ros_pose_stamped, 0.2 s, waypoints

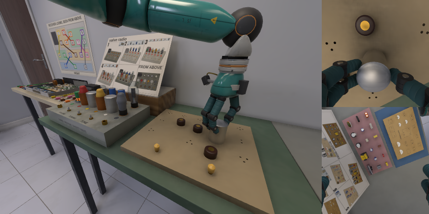R 297 -365 334, 0 1 -100, 0 100 1, 126, tips 0 -75 146, 12 74 147, -12 74 147. L 492 180 55, 1 0 -100, 96 -27 1, 35, tips 0 26 145, 12 -27 146, -12 -27 146. Base. Head 49 23. Camera 169 70 235, 61 69 -39, 75 -66 0
right_pose: {position: {x: 0.2971, y: -0.3649, z: 0.3335}, orientation: {x: 0.001, y: 1.000, z: 0.003, w: 0.000}}
right_gripper: {position: 0.1261}
right_thumb: {thumb_x: 0.0000, thumb_y: -0.0749, thumb_z: 0.1456}
right_index: {index_x: 0.0115, index_y: 0.0736, index_z: 0.1467}
right_middle: {middle_x: -0.0115, middle_y: 0.0736, middle_z: 0.1467}
left_pose: {position: {x: 0.4920, y: 0.1796, z: 0.0549}, orientation: {x: 0.797, y: 0.604, z: 0.003, w: 0.004}}
left_gripper: {position: 0.0351}
left_thumb: {thumb_x: 0.0000, thumb_y: 0.0257, thumb_z: 0.1446}
left_index: {index_x: 0.0115, index_y: -0.0265, index_z: 0.1463}
left_middle: {middle_x: -0.0115, middle_y: -0.0265, middle_z: 0.1461}
base: {forward: 0.0000, left: 0.0000, turn_left: 0.000}
head: {pan: 0.849, tilt: 0.400}

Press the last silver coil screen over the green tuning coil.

right_pose: {position: {x: 0.2970, y: -0.3649, z: 0.3335}, orientation: {x: 0.001, y: 1.000, z: 0.003, w: 0.000}}
left_pose: {position: {x: 0.4921, y: 0.1796, z: 0.0551}, orientation: {x: 0.796, y: 0.605, z: 0.004, w: 0.004}}
left_gripper: {position: 0.0201}
left_thumb: {thumb_x: 0.0000, thumb_y: -0.0055, thumb_z: 0.1303}
left_index: {index_x: 0.0115, index_y: -0.0005, index_z: 0.1370}
left_middle: {middle_x: -0.0115, middle_y: -0.0004, middle_z: 0.1368}
